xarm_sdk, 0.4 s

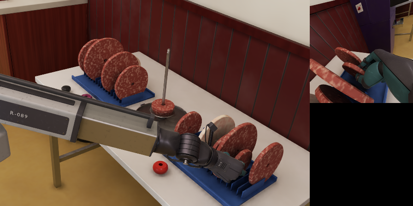R 536 -678 124, 84 1 -54, -10 -98 -18, 10, tips 16 35 121, 23 60 122, 5 60 122, -8 28 68, -17 30 58. Base. Camera -418 -869 886, 76 40 -52, 51 -86 7
arm.set_servo_cartesian([536.0, -678.3, 123.5, -161.8, -55.1, -21.2])
arm.set_gripper_position(89)
arm.move_thumb(15.6, 35.0, 120.9)
arm.move_index(23.4, 59.7, 122.1)
arm.move_middle(5.2, 59.9, 121.9)
arm.move_ring(-8.0, 27.9, 67.6)
arm.move_little(-16.7, 30.2, 58.3)
base.move(0.0, 0.0, 0.0)

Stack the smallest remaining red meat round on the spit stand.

arm.set_servo_cartesian([507.0, -678.7, 217.2, -157.9, -57.0, -29.2])
arm.set_gripper_position(0)
arm.move_thumb(17.7, 59.2, 109.8)
arm.move_index(21.4, 45.4, 117.4)
arm.move_middle(5.3, 46.6, 115.2)
arm.move_ring(-8.0, 28.1, 64.2)
arm.move_little(-16.6, 31.2, 57.6)
base.move(0.0, 0.1, 0.0)
